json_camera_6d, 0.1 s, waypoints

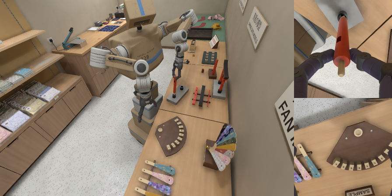R 7 89 821, 10 71 70, 66 -57 49, 126, tips 0 -74 146, 0 74 147. L 221 -158 1052, -4 74 67, 33 64 -69, 15, tips 0 15 145, 0 -17 146. Base. Camera 885, -10 -71 -70
{"right": {"position": [0.007, 0.089, 0.821], "rotation": [-0.748, -0.408, 0.523, 0.656, -0.573, 0.491], "gripper": 0.126, "thumb": [0.000, -0.074, 0.146], "index": [0.000, 0.074, 0.147]}, "left": {"position": [0.221, -0.158, 1.052], "rotation": [0.942, -0.199, 0.270, 0.333, 0.641, -0.691], "gripper": 0.015, "thumb": [0.000, 0.015, 0.145], "index": [0.000, -0.017, 0.146]}, "base": [0.000, 0.000, 0.000]}

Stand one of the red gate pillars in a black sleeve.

{"right": {"position": [0.007, 0.089, 0.821], "rotation": [-0.748, -0.408, 0.524, 0.656, -0.573, 0.492], "gripper": 0.126, "thumb": [0.000, -0.074, 0.146], "index": [0.000, 0.074, 0.147]}, "left": {"position": [0.223, -0.152, 1.058], "rotation": [0.939, -0.205, 0.275, 0.342, 0.630, -0.698], "gripper": 0.001, "thumb": [0.000, -0.007, 0.134], "index": [0.000, 0.016, 0.129]}, "base": [0.000, -0.001, 0.000]}
